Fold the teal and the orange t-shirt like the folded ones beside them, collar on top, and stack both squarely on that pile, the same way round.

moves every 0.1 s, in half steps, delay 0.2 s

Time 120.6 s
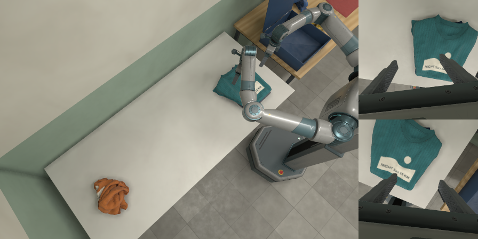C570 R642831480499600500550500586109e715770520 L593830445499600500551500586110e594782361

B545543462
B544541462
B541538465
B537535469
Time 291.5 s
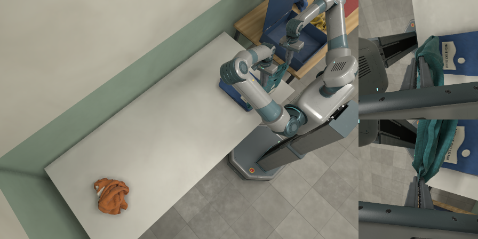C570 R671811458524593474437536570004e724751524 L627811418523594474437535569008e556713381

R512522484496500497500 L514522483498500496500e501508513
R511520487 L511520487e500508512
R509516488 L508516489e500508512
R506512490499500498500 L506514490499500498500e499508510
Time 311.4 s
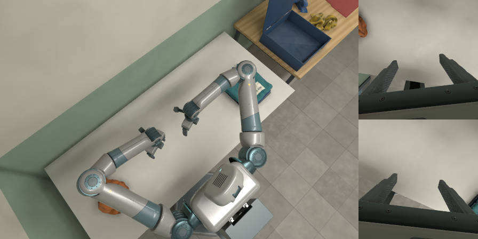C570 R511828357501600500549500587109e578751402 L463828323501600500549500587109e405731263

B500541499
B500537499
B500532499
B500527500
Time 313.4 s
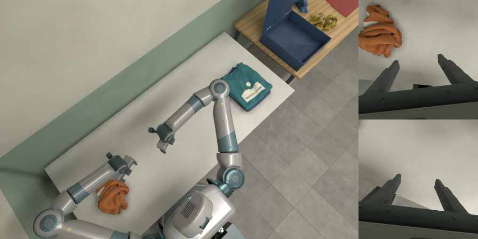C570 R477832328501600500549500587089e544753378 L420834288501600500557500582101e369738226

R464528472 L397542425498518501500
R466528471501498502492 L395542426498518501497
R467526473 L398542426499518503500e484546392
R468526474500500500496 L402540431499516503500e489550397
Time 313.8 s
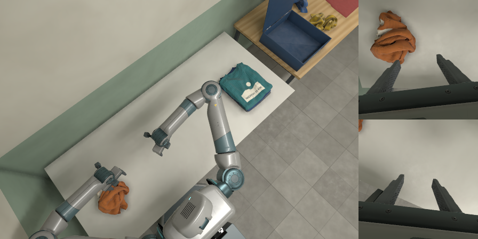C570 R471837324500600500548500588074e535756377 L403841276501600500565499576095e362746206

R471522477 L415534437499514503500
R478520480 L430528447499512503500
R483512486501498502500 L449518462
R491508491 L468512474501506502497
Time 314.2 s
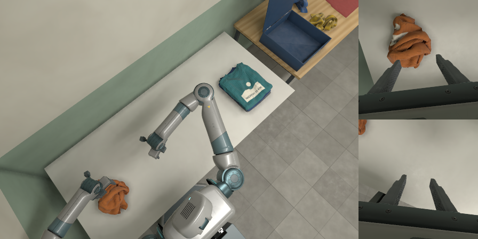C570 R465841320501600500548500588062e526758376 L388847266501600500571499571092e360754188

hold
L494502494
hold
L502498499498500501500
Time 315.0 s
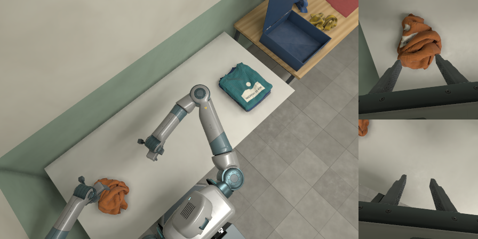C570 R462843318500600500547500588062e523759375 L379851259500600500574500567089e361758180

hold
hold
R504500500 L504496503
R505500502
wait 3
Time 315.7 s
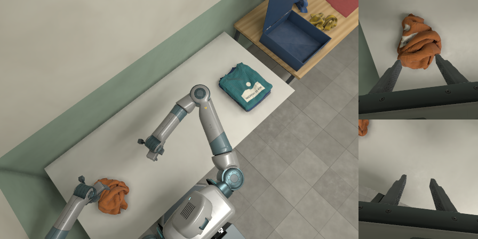C570 R462843318500600500547500588062e523760375 L379851259500600500574500567089e361758181

hold
B496498501
B486492504
B473483507
B463477509
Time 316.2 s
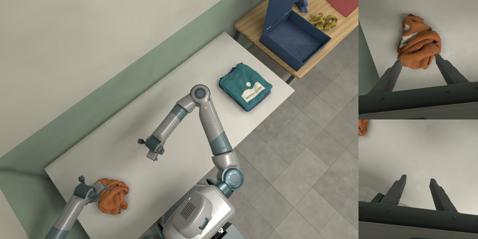C570 R463844318500600500547500588062e523760375 L379851260500600500574500567089e361758180

B462477508
B470482507
B483490504
hold
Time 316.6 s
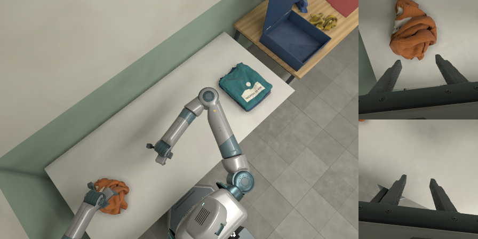C570 R474843312500600500545500589062e536759370 L392851252500600500573500568089e378757171

hold
hold
hold
hold
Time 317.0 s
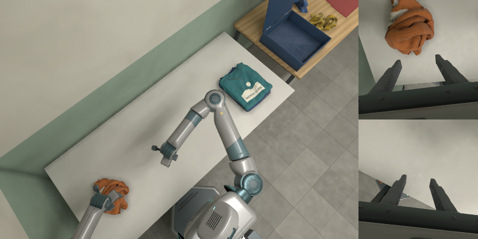C570 R480844310500600500544500590062e539760368 L398851249500600499572501569089e383758169

hold
hold
hold
hold
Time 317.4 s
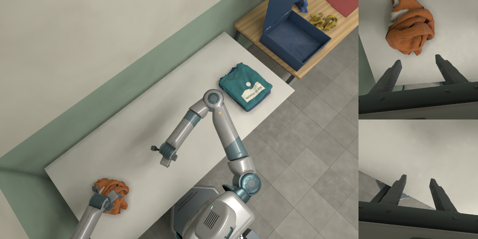C570 R481843309500600501544500590062e539759368 L399850248500600500572500569089e383758169

hold
hold
L506498499500500500497
L505504497500500500497
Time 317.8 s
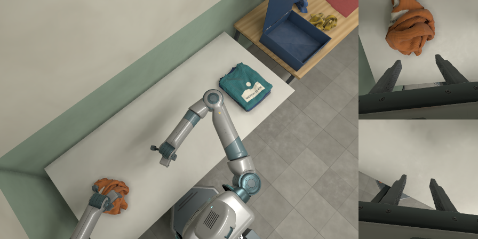C570 R480844309500600500544500590062e539760368 L398851248500600500572500569089e383758169

L507514496500500500493
L510530490e496524502
L516548484500502500487e493542492
L522568478
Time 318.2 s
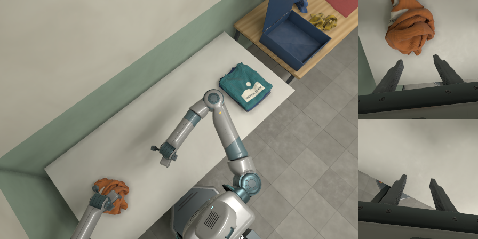C570 R480843309500600500544500590062e539760368 L399851248500600500572500569079e383758169

L525586475501502502487
L523598476501504502500
L521604477501504502493
L518606483
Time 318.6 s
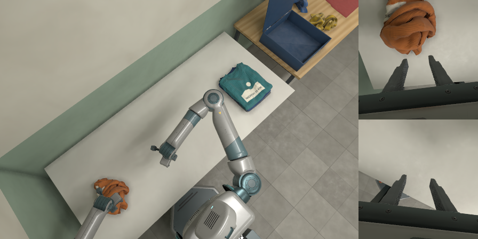C570 R480843309500600500544500590062e539759368 L401862245500600499573500569053e382765168

L515608485
L512608489e498576513
L509608491e499576514
L506598494e500568516
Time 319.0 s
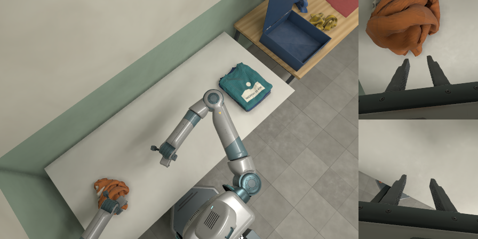C570 R480844309500600500544500590062e539759368 L404879242499600500574501567046e381774170

L504582495
L504562498
L504540498
L503522501
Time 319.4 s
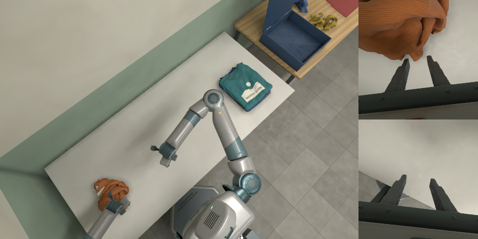C570 R480843309500600500544500590062e539760368 L405896241500600500574501567046e381785172

hold
hold
hold
hold
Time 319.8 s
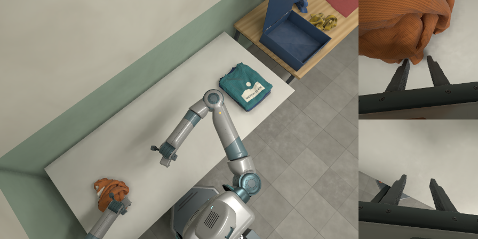C570 R480844309500600500544500590062e539760368 L405902241499600500574501567046e381788174

L500502500
L494508501
L492510502
L494508501
L496502502
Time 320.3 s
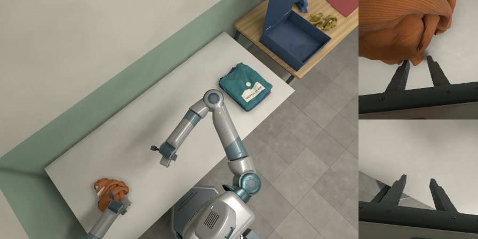C570 R480844309500600500544500590062e539760368 L404903241499600500574501567046e381789174

L500498500
hold
L502498499
hold
hold
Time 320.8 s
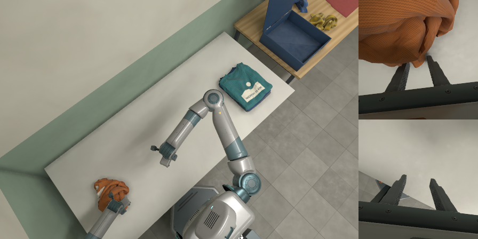C570 R480844309500600500544500590062e539760368 L403904241499600500574501567046e381789174

hold
L502500499
L502500499500500500492
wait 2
L503498501
L503500501500500500490
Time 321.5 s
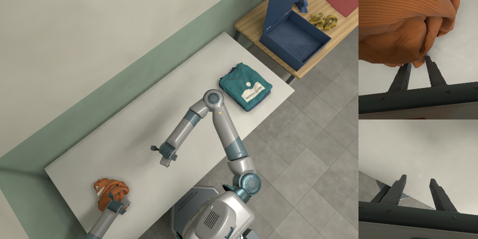C570 R480844309500600500544500590062e539760368 L403904241499600500574500567038e381789174

L503500501500500500490
hold
hold
L502500499500500500490
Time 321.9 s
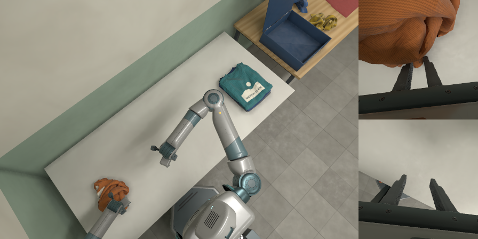C570 R480844309500600500544500590062e539760368 L403904241500600500574500567028e381789174

L502500499500500500490
L504500498500500500504
hold
L503498501500500500490
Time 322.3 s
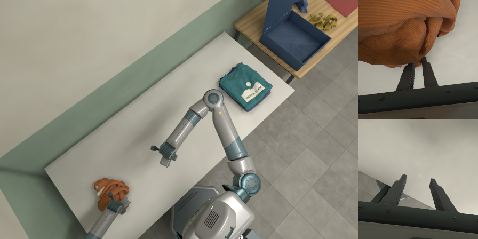C570 R480844309500600500544500590062e539760368 L403904241500600500574500567018e381790174

L503498501500500500490
L503500501500500500503
hold
L502498499500500500493
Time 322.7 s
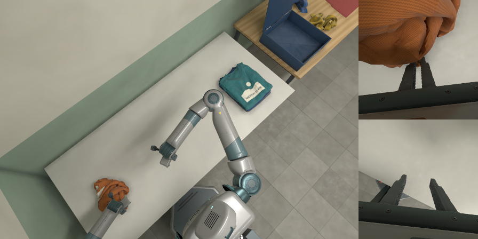C570 R480844309500600500544500590062e539760368 L403905241500600500574500567012e381790174

L502498499500500500493
hold
L503500501501500502495
hold
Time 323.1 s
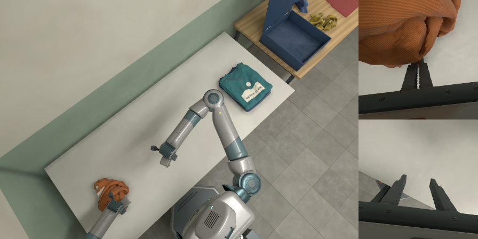C570 R480844309500600500544500590062e539760368 L403905241500600500574500567006e381790174

hold
hold
L502500499
hold
hold
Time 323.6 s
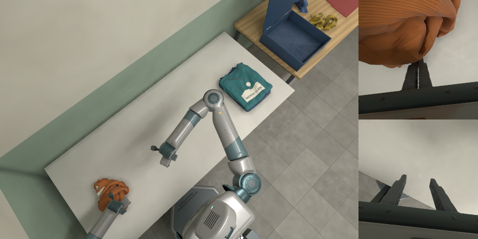C570 R480844309500600500544500590062e539760368 L403905241499600500574500567004e381790174

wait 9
R503500501
R504500503 L502496499
R505500504499498503500 L502490499
R507500508 L503482501
R508500510498496505500 L503472501
R509500513497496506500 L504464503
R510500515498494508500 L504456503499502498500
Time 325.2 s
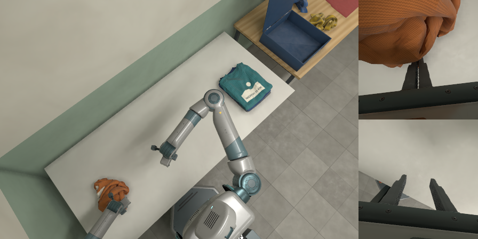C570 R480844310499600500543500590062e540760369 L403904241499600500574500567004e381789174

R512500518497492511500 L505448504
R512502521497490511500 L503438505
R513502523496490514500 L505430504
R513502523496490514500 L506420506e499460489
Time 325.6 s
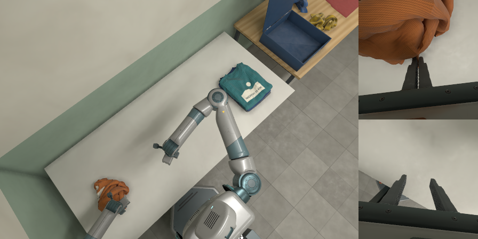C570 R481844312496600499541503591062e546761371 L403899241500600500574500567004e381787172

R513502523495488516500 L505412509501500502500e500458491
R512504521495488516500 L504406516505500504500e500456491
R510506522496486518500 L505402522506500506500
R509506520497486520500 L507398528509500509500
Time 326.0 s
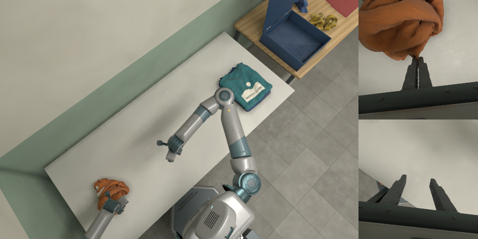C570 R483845316488599496534508594062e555764373 L403886243500600500575500567004e381781169

R509504520498486522500 L506396536509500509500
R509504520498486522500 L505394543509500509500
R509506520497486520500 L506392549509500509500e498452522
R506506519497486520500 L508390552509500509500e499448530
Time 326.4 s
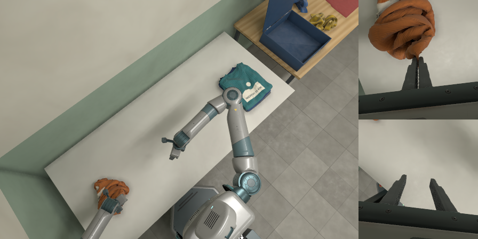C570 R484846320478597492526513596062e566768375 L404870247496600505575500567004e381774168

R506506519497486520500 L508388555509500509500e500446537
R506506515498486522500 L506388556510500510500e501444534
R505506513498486522500 L506388556510500510500
R506506511497486520500 L506386556509500509500
